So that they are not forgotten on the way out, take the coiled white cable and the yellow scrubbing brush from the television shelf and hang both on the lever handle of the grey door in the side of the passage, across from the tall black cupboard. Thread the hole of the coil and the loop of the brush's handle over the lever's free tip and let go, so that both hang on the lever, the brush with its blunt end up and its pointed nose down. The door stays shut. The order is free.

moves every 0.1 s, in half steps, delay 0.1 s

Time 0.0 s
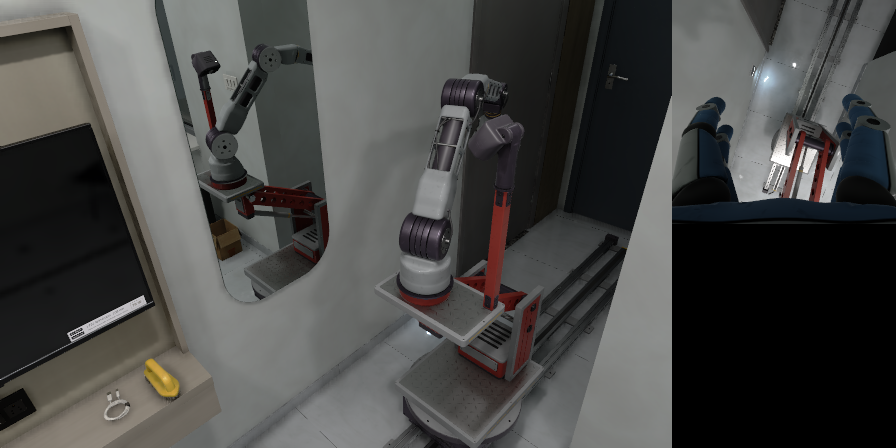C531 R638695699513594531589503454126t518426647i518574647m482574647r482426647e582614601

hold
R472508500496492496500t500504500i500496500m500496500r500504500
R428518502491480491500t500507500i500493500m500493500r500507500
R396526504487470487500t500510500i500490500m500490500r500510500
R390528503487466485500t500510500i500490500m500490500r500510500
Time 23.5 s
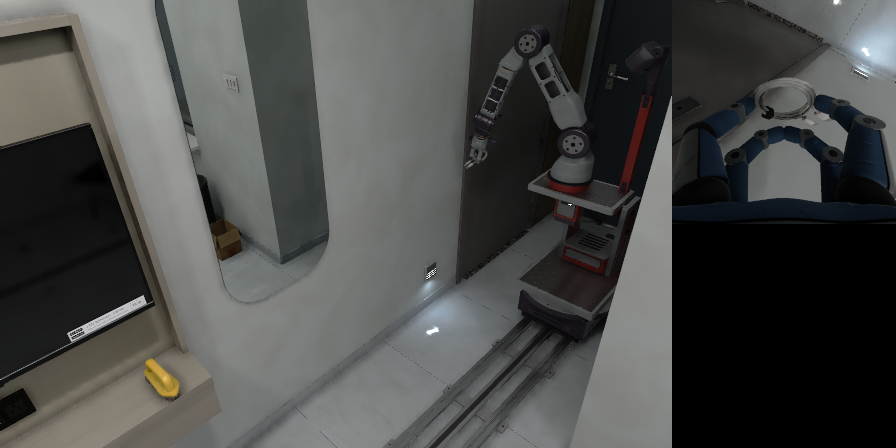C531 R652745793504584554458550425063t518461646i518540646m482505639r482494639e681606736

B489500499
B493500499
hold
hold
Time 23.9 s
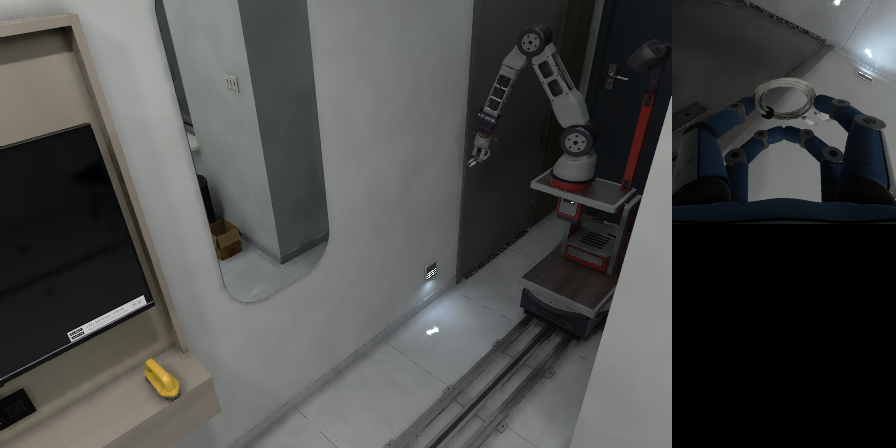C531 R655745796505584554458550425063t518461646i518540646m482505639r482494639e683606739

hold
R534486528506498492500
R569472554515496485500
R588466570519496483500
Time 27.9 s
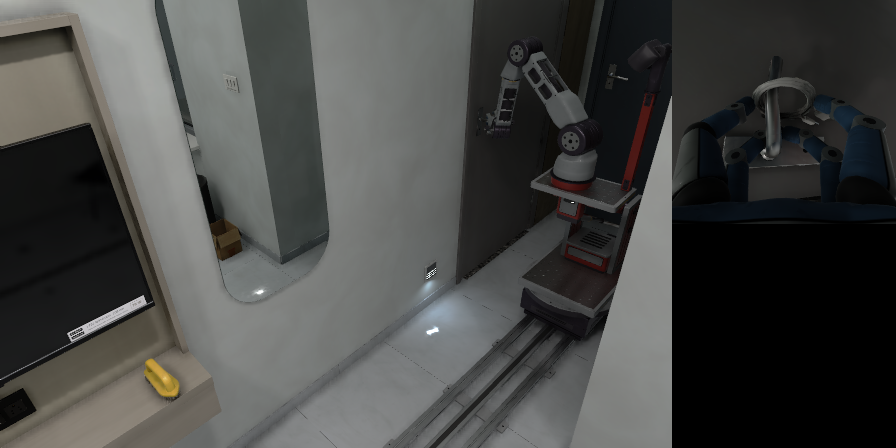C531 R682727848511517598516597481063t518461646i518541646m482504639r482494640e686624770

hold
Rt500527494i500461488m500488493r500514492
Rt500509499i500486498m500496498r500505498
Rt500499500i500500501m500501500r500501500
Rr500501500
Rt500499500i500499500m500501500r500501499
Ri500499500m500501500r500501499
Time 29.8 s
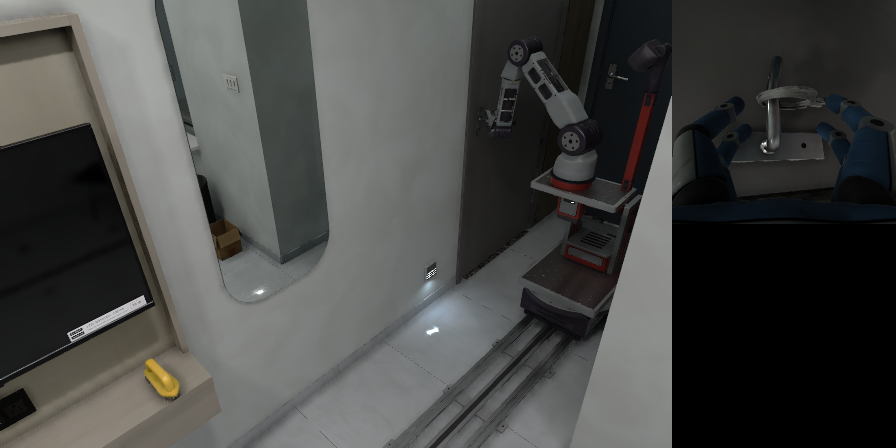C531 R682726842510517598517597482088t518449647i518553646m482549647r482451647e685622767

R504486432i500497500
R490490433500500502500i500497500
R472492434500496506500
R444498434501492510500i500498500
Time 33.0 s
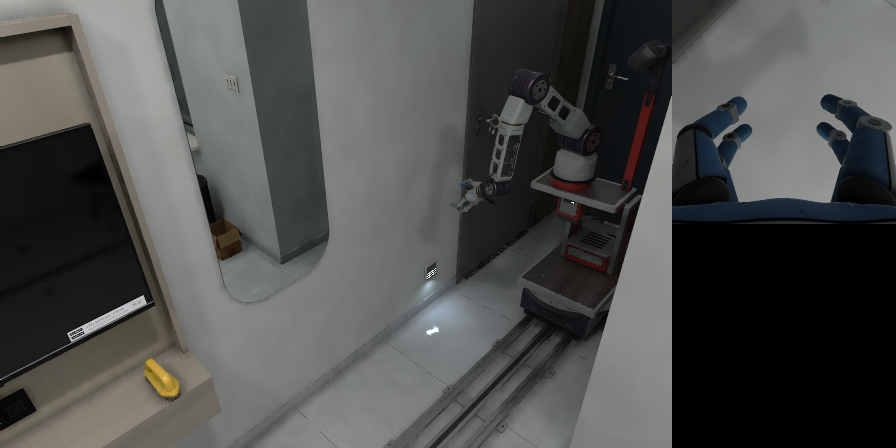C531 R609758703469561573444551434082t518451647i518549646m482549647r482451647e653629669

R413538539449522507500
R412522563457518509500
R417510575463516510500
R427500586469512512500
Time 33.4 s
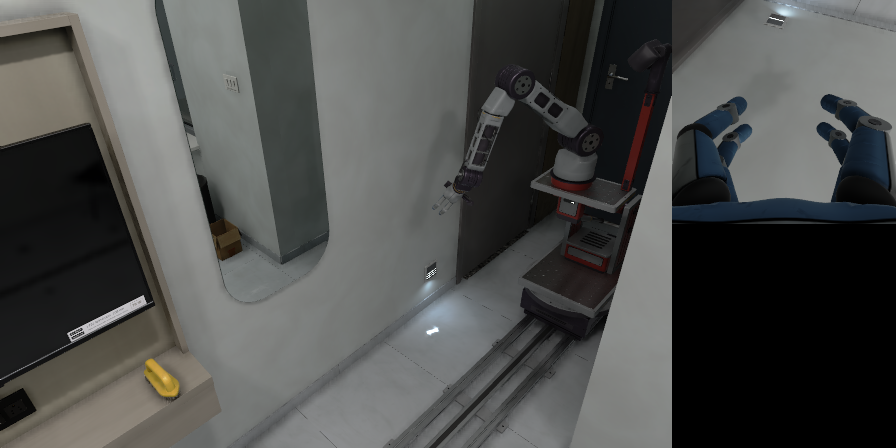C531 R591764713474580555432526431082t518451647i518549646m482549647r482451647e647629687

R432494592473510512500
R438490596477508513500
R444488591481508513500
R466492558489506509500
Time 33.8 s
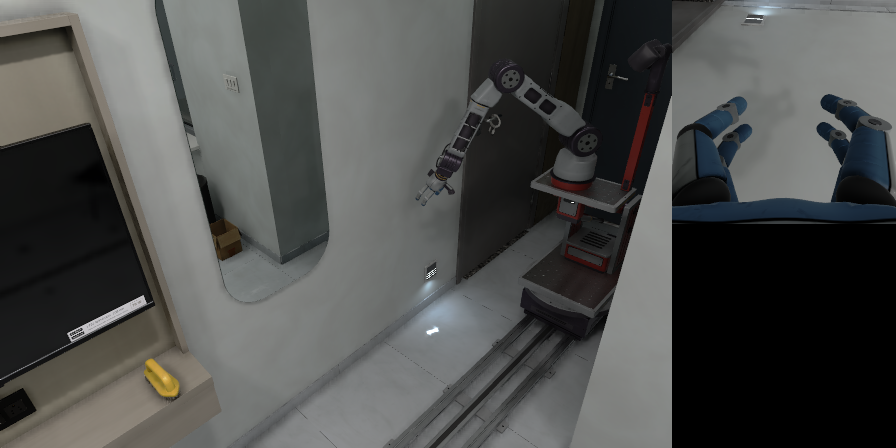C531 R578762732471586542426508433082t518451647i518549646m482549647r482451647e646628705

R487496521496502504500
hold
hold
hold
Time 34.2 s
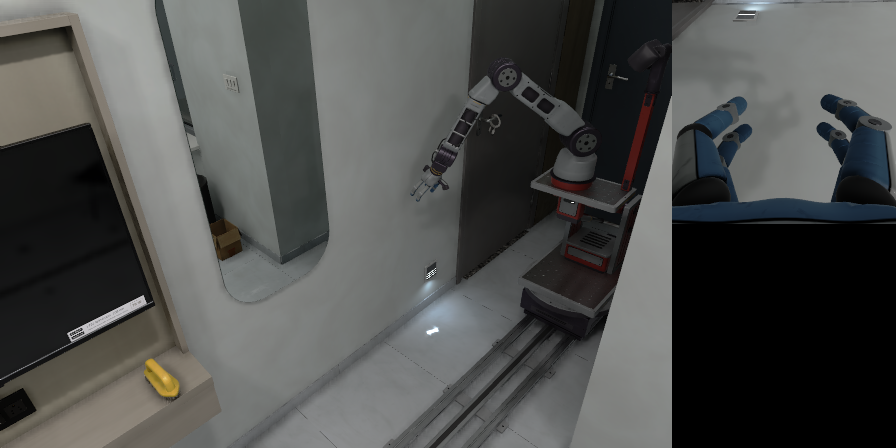C531 R576762735469586541426505433082t518451647i518549646m482549647r482451647e646628707

B502500500
B506500501
B511500502
B516500502
B521500503
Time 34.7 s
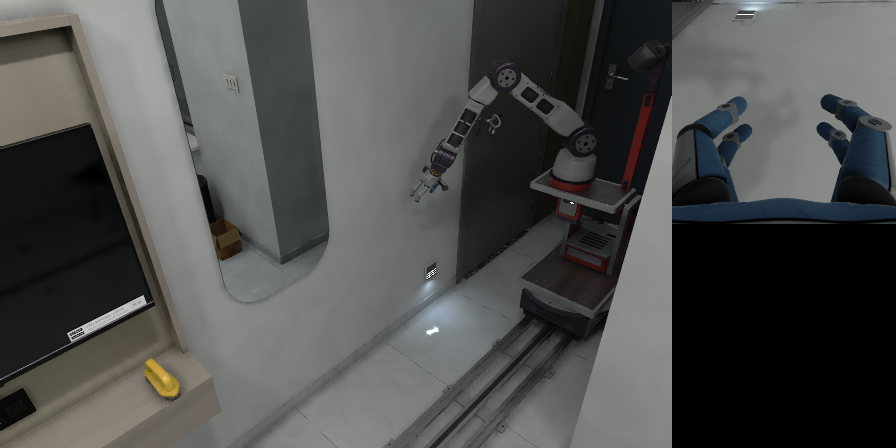C531 R574762732469586541426505433082t518451647i518549646m482549647r482451647e643628704

B526500503
B531500504
B535499505
B539499506
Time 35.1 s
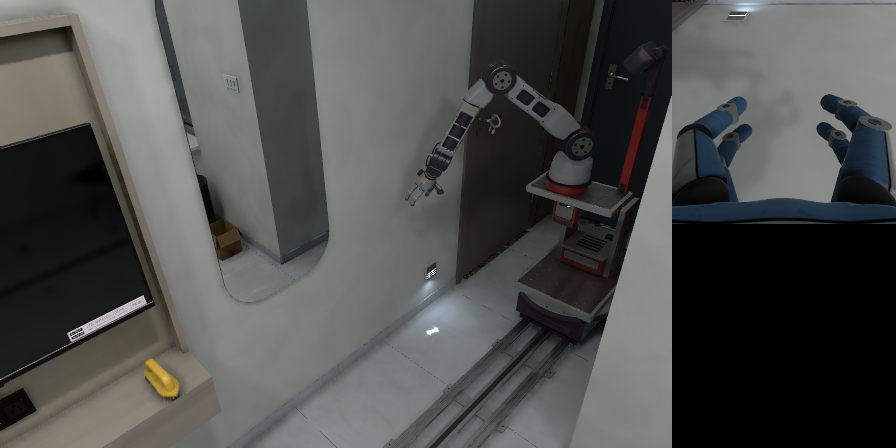C531 R566762722469586541426505432082t518451647i518549646m482549647r482451647e635628694

B543500506
R500500500 B547499506
B551498506
B555499507
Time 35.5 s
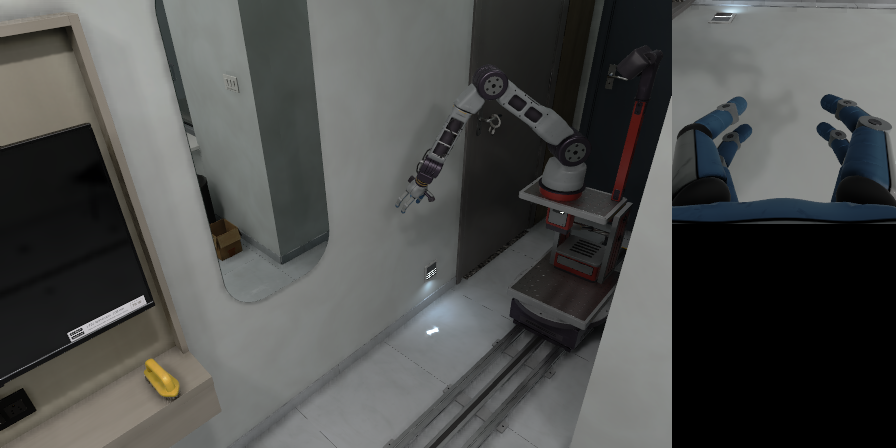C531 R552762707468586540428505431082t518451647i518549646m482549647r482451647e621628679

B558498508
B561497509
B564497509
B567497509
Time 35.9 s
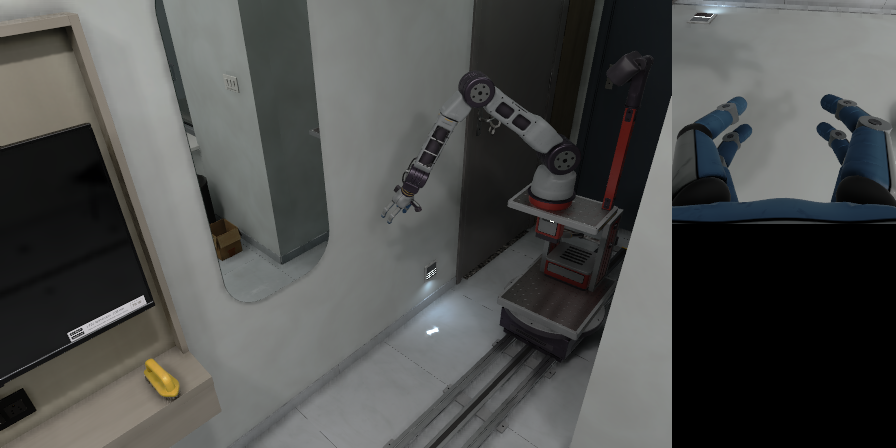C531 R535762686467586539429505430082t518451647i518549646m482549647r482451647e604628659

B570496509
B572495510
B574495510
B575494510
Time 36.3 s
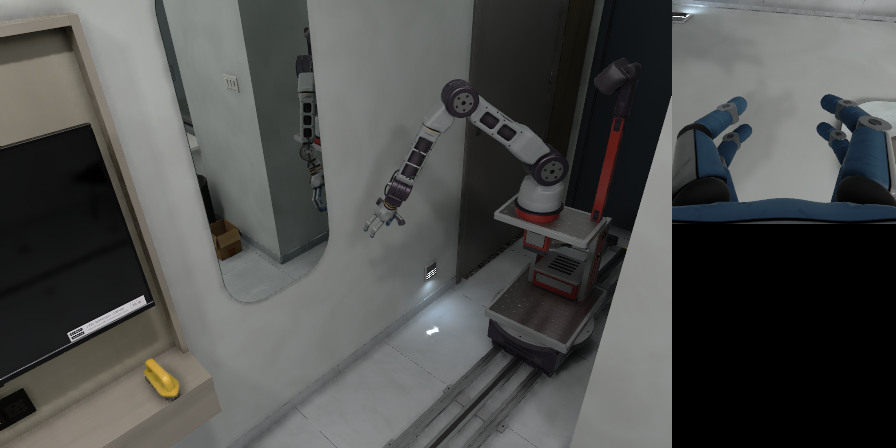C531 R514762661466586538431505428082t518451647i518549646m482549647r482451647e583628636

B576493510
B577493510
B578492511
B579491511
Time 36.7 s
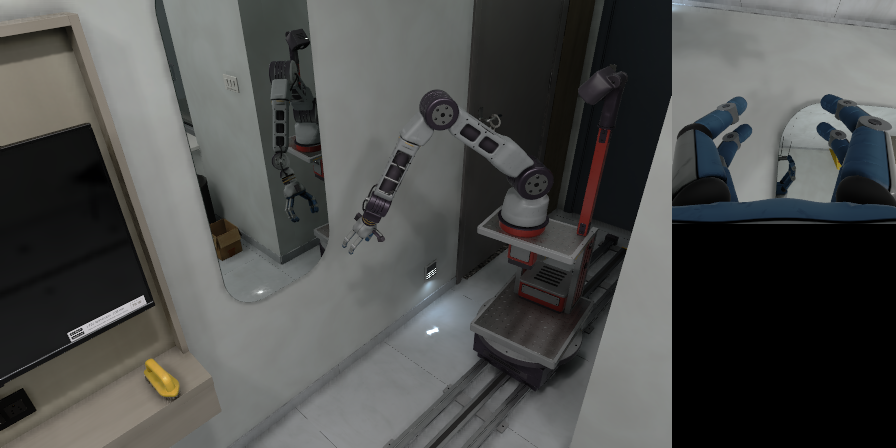C531 R491762634465586537433505426082t518451647i518549646m482549647r482451647e560628611

B579491511
B579490511
B578490510
B577489510
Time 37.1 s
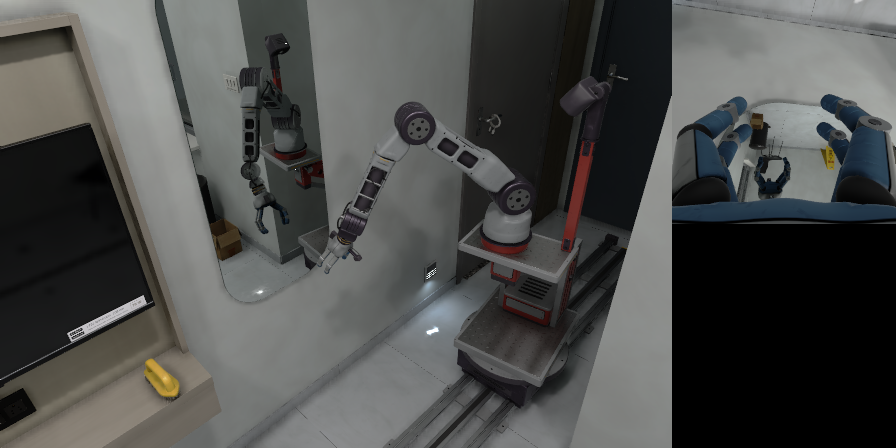C531 R468762606464586536436505424082t518451647i518549646m482549647r482451647e538628585

B576488511
B575488511
B573489510
B571488509
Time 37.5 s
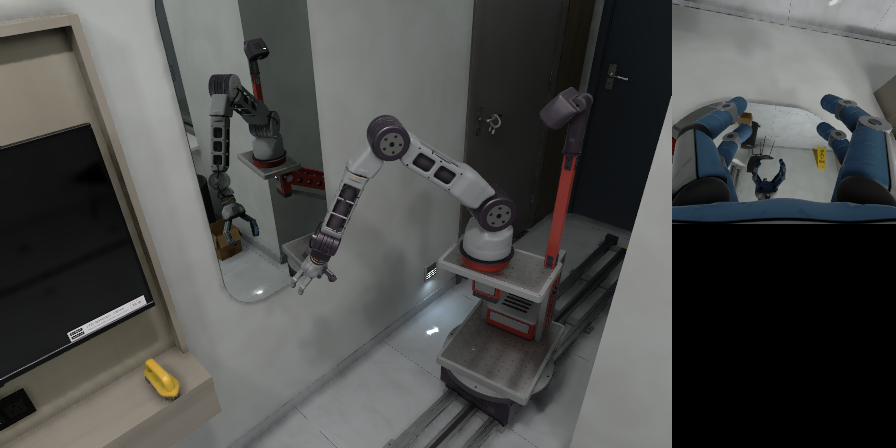C531 R445762578463586535438505422082t518451647i518549646m482549647r482451647e516628560

B569487509
B566488509
B563488509
B560488509
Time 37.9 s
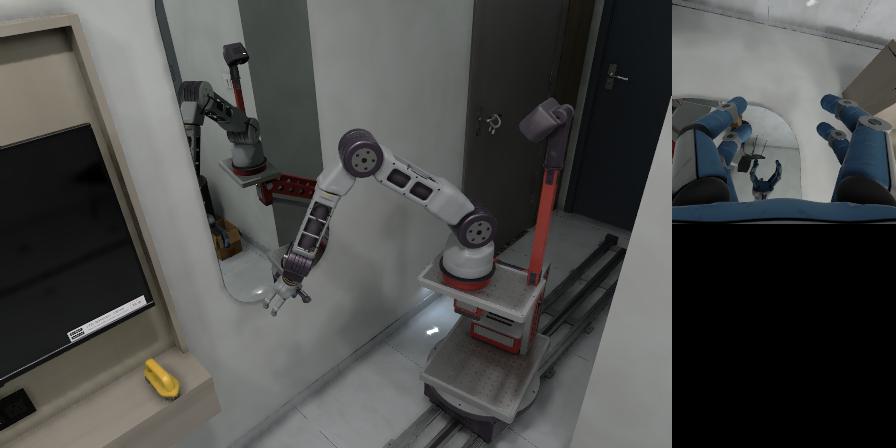C531 R425762554462586534440505420082t518451647i518549646m482549647r482451647e497628539

B558488508
B554489507
B550489507
B546489507
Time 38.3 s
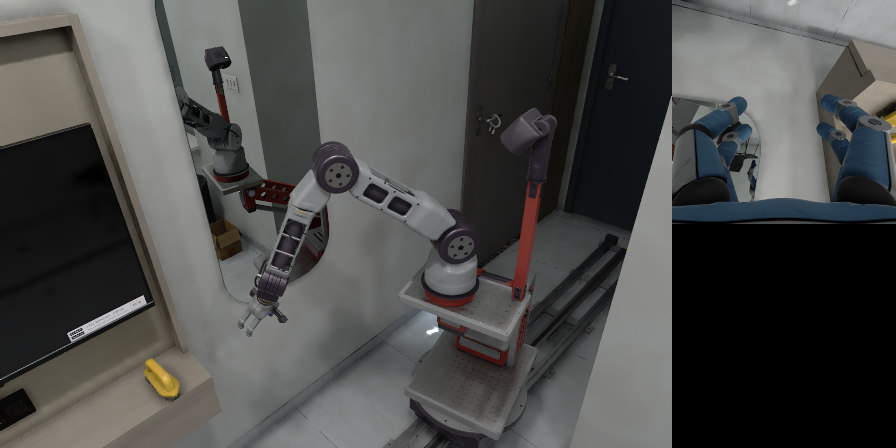C531 R409762534461586533442505419082t518451647i518549646m482549647r482451647e481628521

B543490506
B539491505
B534492505
B529493504
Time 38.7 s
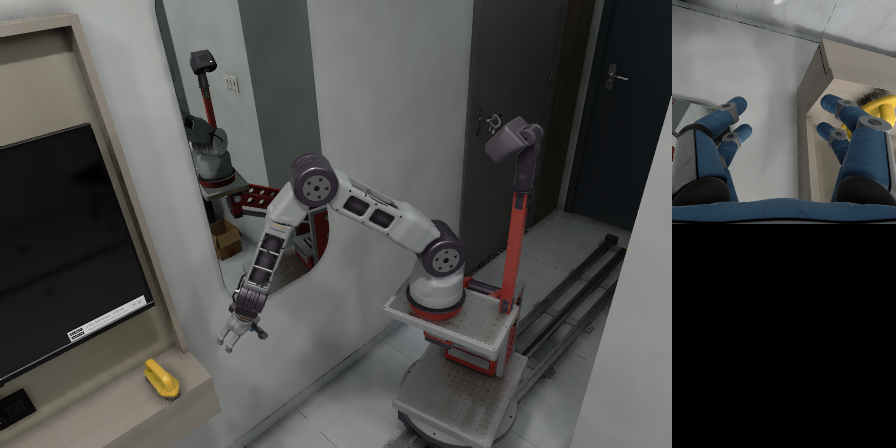C531 R396762519461586533443505418082t518451647i518549646m482549647r482451647e469628507

B525494503
B521495503
B516496503
B511497502
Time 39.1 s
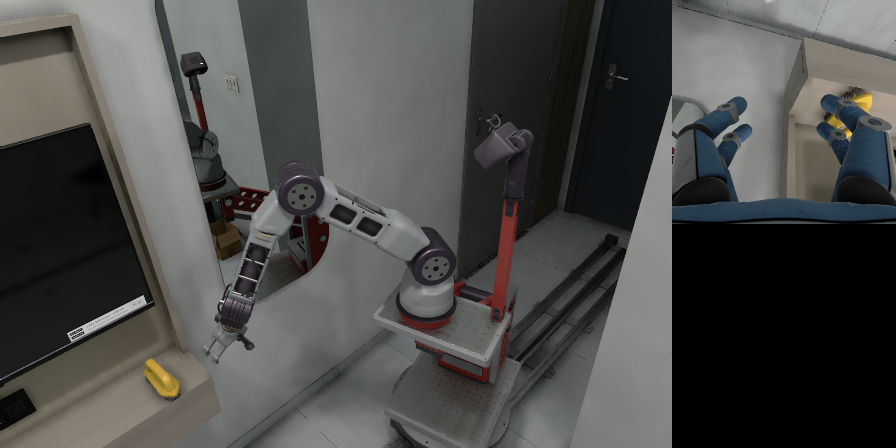C531 R389762510460586532444505417082t518451647i518549646m482549647r482451647e463629500

B507498500
hold
hold
hold
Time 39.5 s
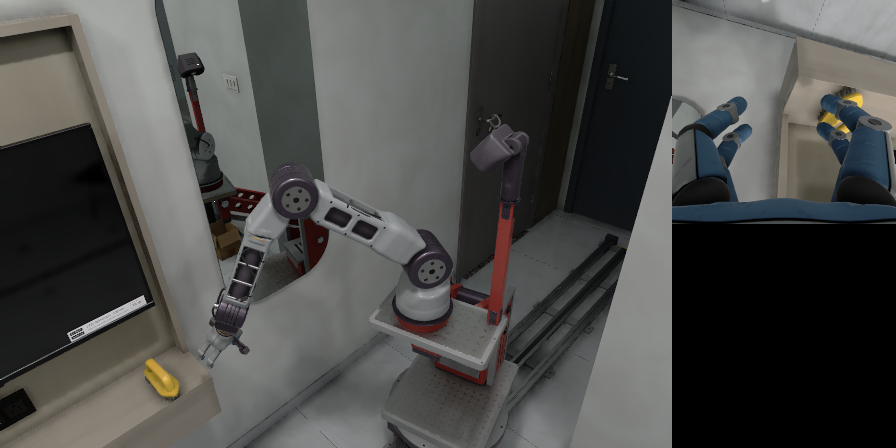C531 R387762508460586532444505417082t518451647i518549646m482549647r482451647e462628499

hold
R463504486500506500500i500499500r500501500
R426506471500510502500t500504500i500495500m500496500r500504500
R406510462498514502500t500507500i500492500m500493500r500508500
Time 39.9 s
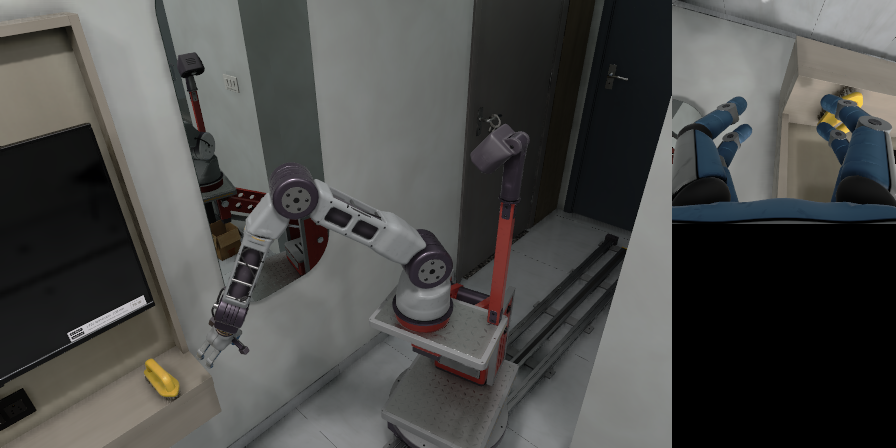C531 R383762507461586533442505419082t518451647i518549646m482549647r482451647e459633497

R406506464498514502500t500510500i500489500m500490500r500510500
R406508462496512500500t500509500i500489500m500489500r500511500
R408506462494510500500t500504500i500495500m500495500r500505500
R412506464492510500500t500504500i500496500m500495500r500505500
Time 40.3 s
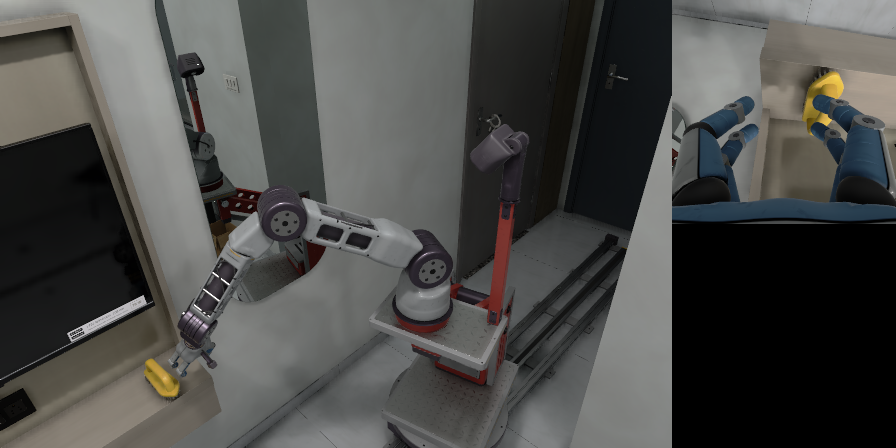C531 R364764499464587535435504424059t518462647i518537646m482538647r482462647e451646493

R420512469490508499500t500504499i500495499m500495499r500505499
R441524482492506501500t500512498i500484497m500484497r500516497
R464538498t500502500i500499500m500499500r500501500
R482546507
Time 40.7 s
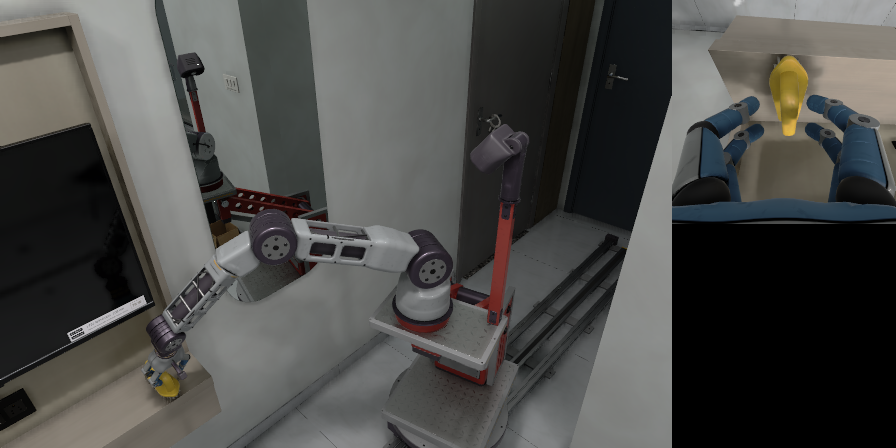C531 R349768493467589532430500428042t518470646i518527645m482528645r482472645e445659492

R489546509i500507502
R494530506
R498512502500500500500t500499500
hold
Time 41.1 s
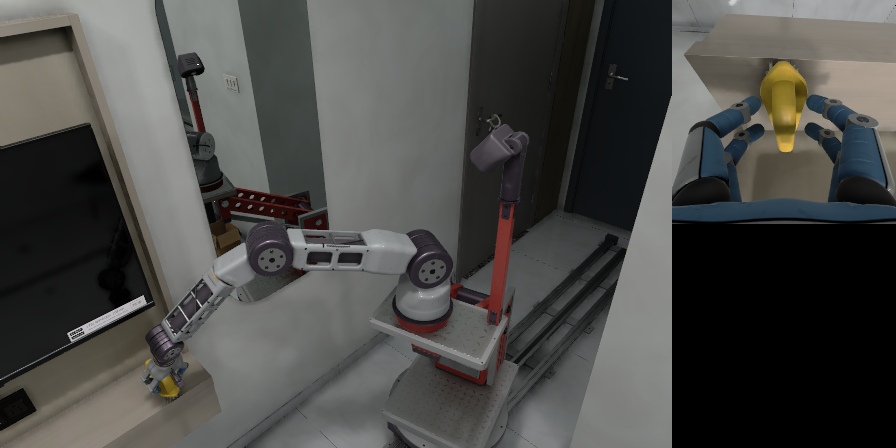C531 R347775495466588532431499428051t518467646i518534647m482534647r482467646e443665493

hold
Rt500502500i500498500m500498500r500501500
R500502500t500505500i500494500m500495500r500505500
R498502500t500508500i500491500m500491500r500508500
R498502500500498500500t500510500i500489500m500489500r500511500
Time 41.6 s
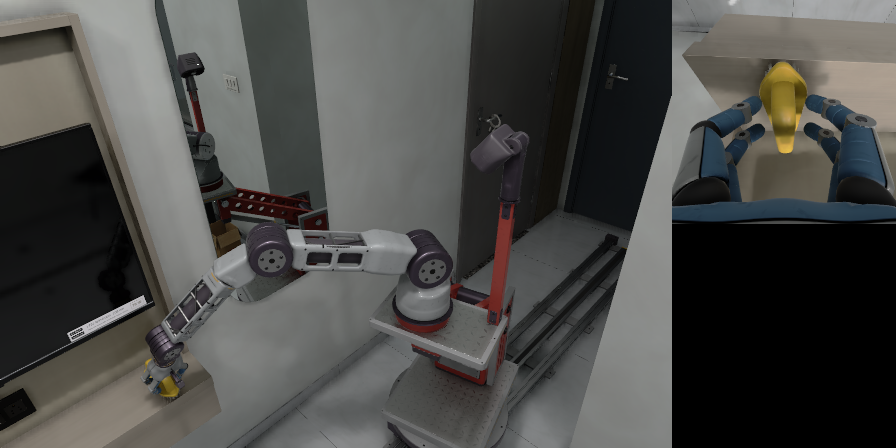C531 R347775495466589532431499428042t518471647i518529647m482530647r482470646e443665493

Rt500511500i500489500m500488500r500512500
Rt500511500i500489500m500488500r500512500
Rt500508500i500495500m500492500r500508500
Rt500508497i500487495m500488495r500511496
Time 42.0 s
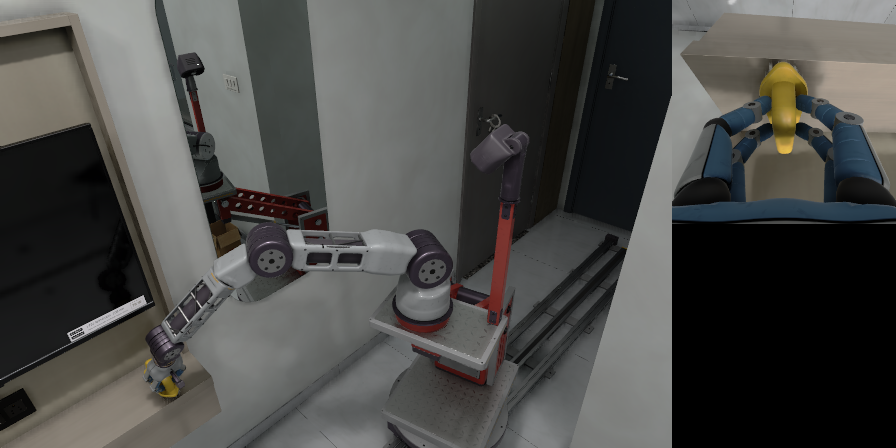C531 R347775495466589532431499427023t518481647i518520648m482519648r482481647e443665493

Rt500518491i500471485m500472485r500527486
Rt500528484i500458474m500459474r500539475
Rm500461476r500539476
R502494498i500461476
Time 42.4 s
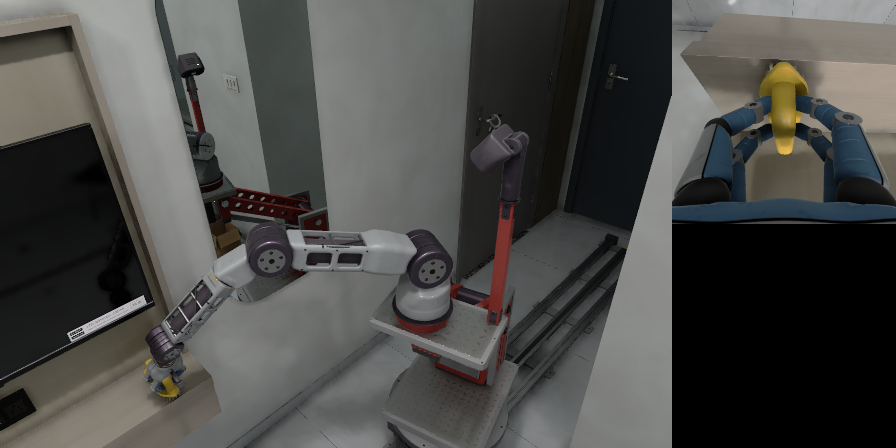C531 R347776495466589532431500427019t518483646i518518646m482517646r482482646e443665493

R510474493r500538477
R521452487500502500500
R532446496494508500500
R541456511488516497500
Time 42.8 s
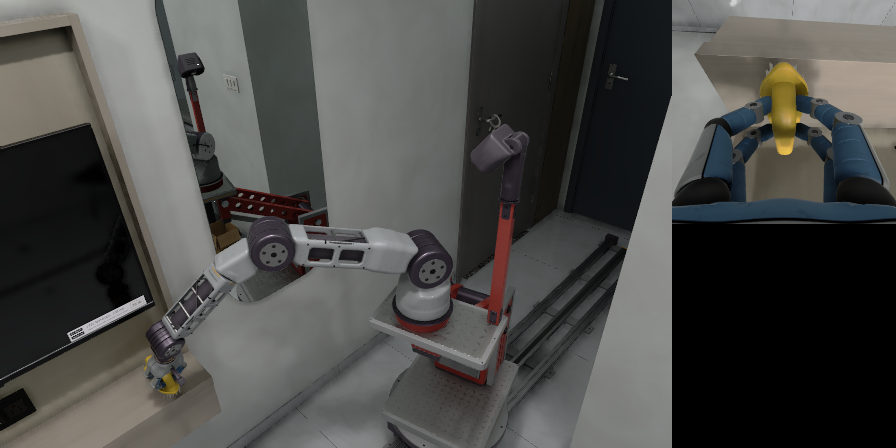C531 R351768493467589531430498429019t518483646i518518646m482517646r482482646e446657492

R554468531478526495500
R563480546472536494500
R567484558470542494500
R566486560470542494500
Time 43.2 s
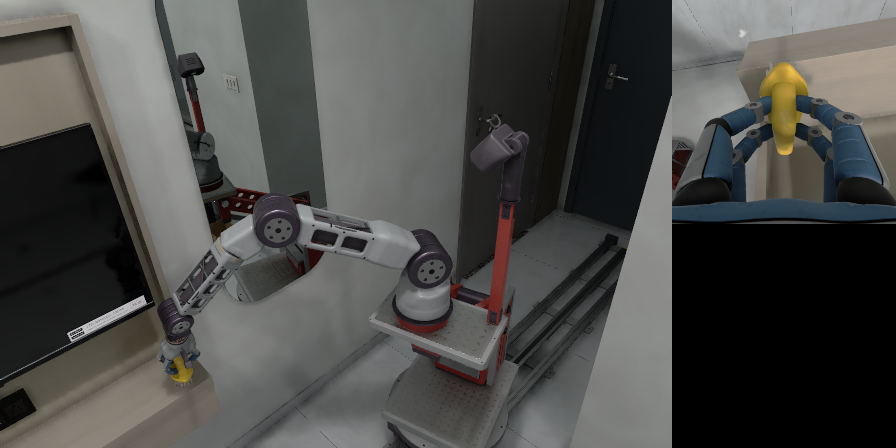C531 R363763501476595521415490448019t518483646i518518646m482517646r482482646e450644501

R566484562470544494500
R564482562472546496500
R562482562474546496500
R562480564476546497500
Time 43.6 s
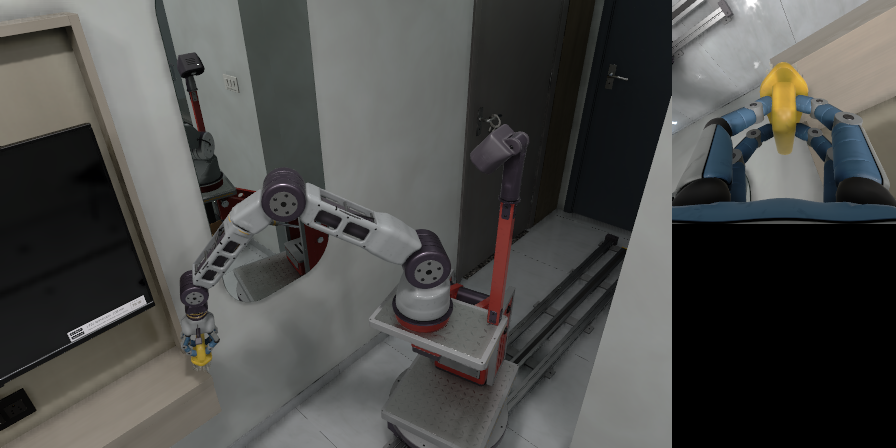C531 R377760514483598508403485480019t518483646i518518646m482517646r482482646e456634512

R562482564476546497500
R562480564478548499500
R560482566478548499500
R560482566480548499500
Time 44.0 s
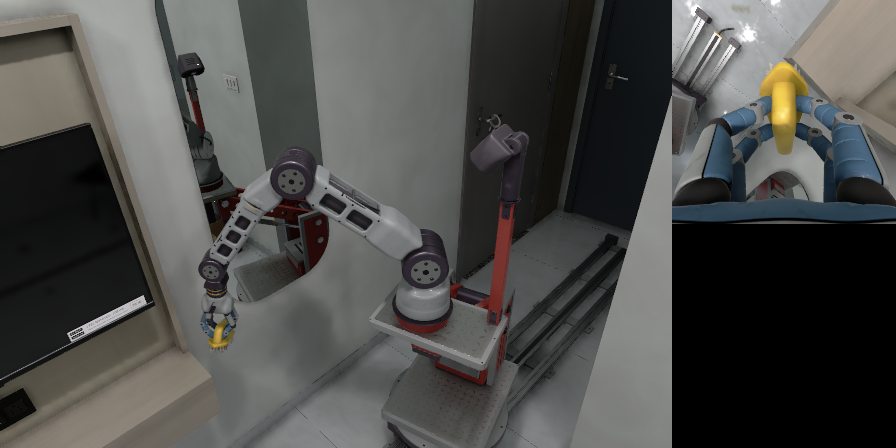C531 R390756527485599497402486516019t518483646i518518646m482517646r482482646e463625523

R558482566480548499500
R560482566482548499500
R560482568482550499500
R560484566482550499500
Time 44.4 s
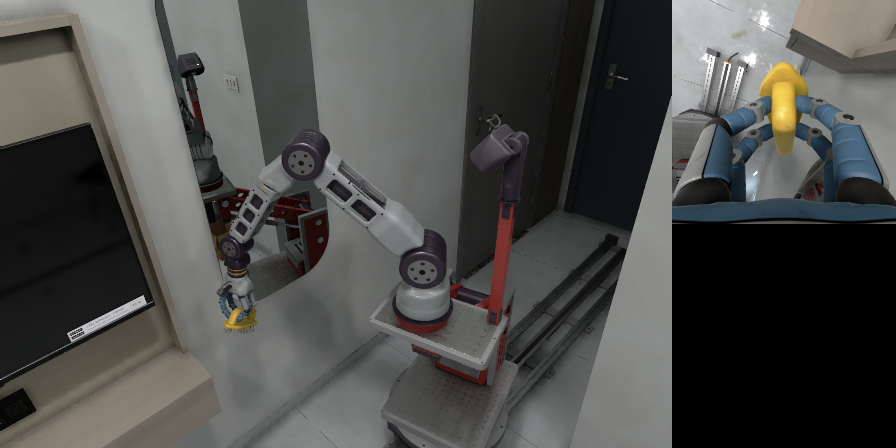C531 R402753541483598488414491551019t518483646i518518646m482517646r482482646e471619534

R560484566484550499500
R560486564484550499500
R560484564484550501500
R562486564484550501500
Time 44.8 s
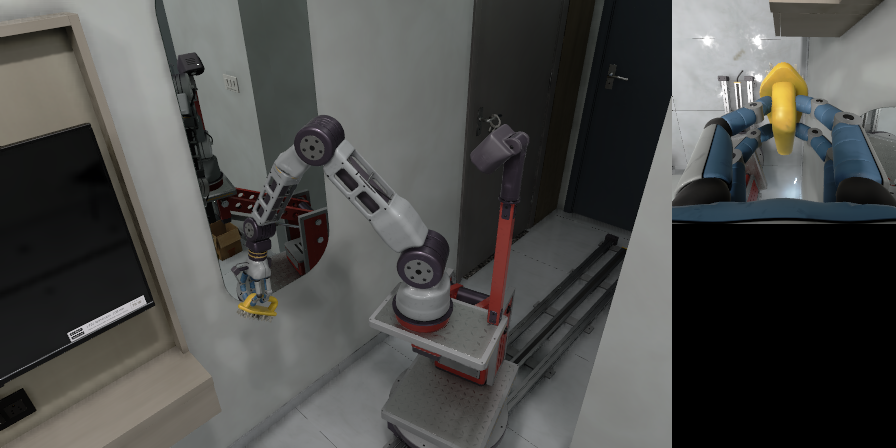C531 R414750554478596483438499578019t518483646i518518646m482517646r482482646e480614543

R562486564486550501500
R562488564486550501500
R564486564486550503500
R566488562486550503500
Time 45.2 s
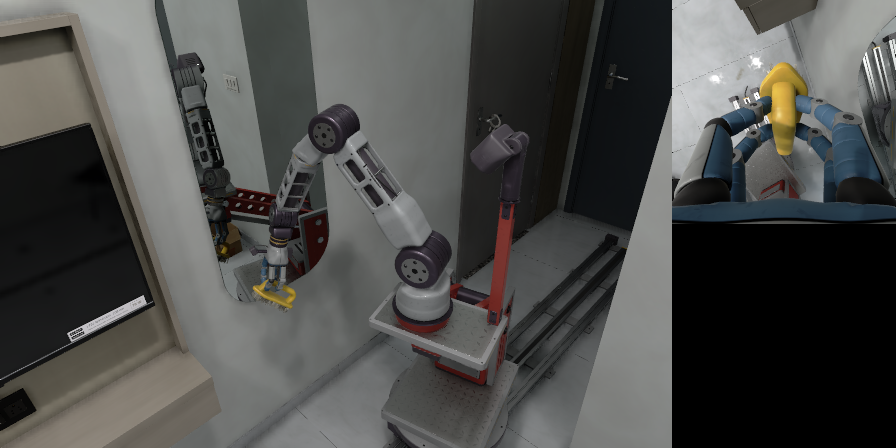C531 R427747568470594482470508595019t518483646i518518646m482517646r482482646e490610550

R566488560488550503500
R566490560488550503500
R568488560488550503500
R571490558488550503500
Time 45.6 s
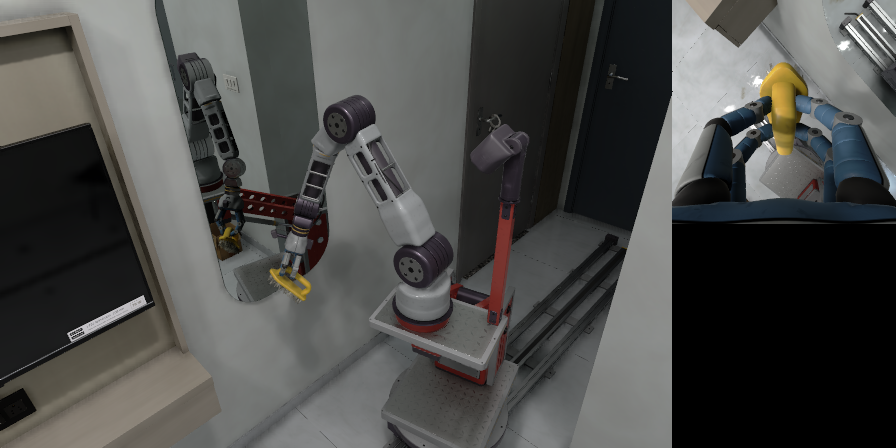C531 R440745581461591486505517598019t518483646i518518646m482517646r482482646e500607556

R573490557488550505500
R573490557488550505500
R575490555488550505500
R577490555490552505500
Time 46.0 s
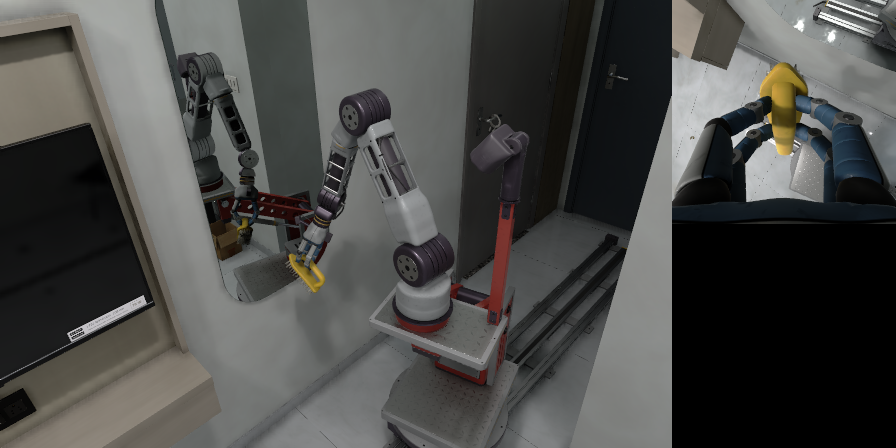C531 R455742593454588493538527588019t518483646i518518646m482517646r482482646e511605560

R579490553490552507500
R573492549492548507500
R548494531496530504500
hold
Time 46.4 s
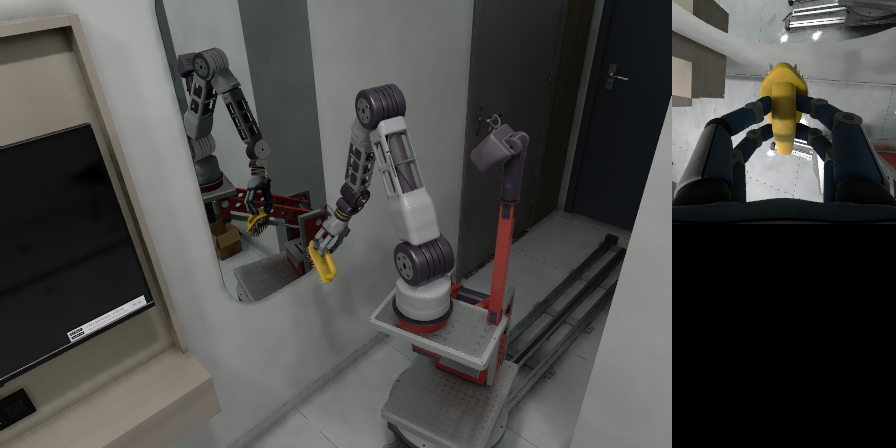C531 R469741603449586503562534570019t518483646i518518646m482517646r482482646e520603562

hold
R498500500500500500500
hold
hold
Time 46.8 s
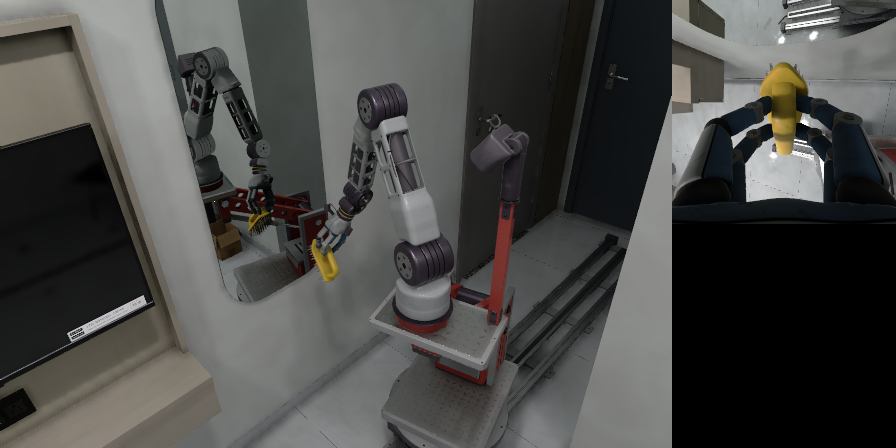C531 R469741603449586504563534570019t518483646i518518646m482517646r482482646e520603562

hold
B497501499
B492502497
B485504495
B479505492
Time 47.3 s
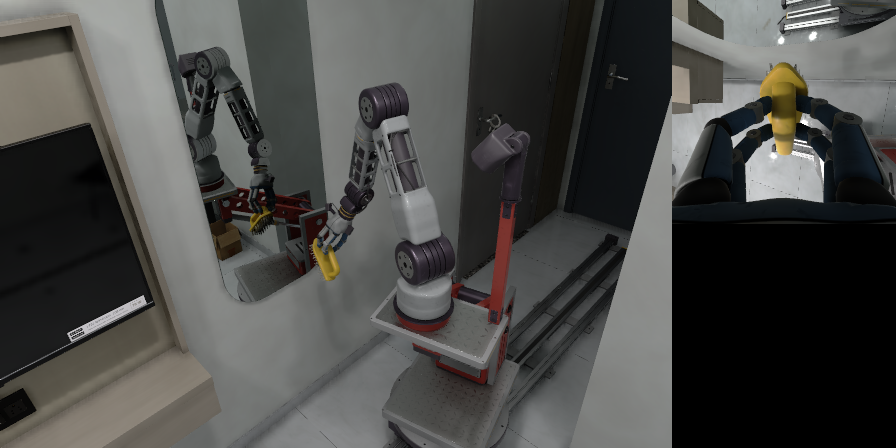C531 R471741606449586504563534569019t518483646i518518646m482517646r482482646e522603564

B472507490
B467508488
B461509486
B456510484
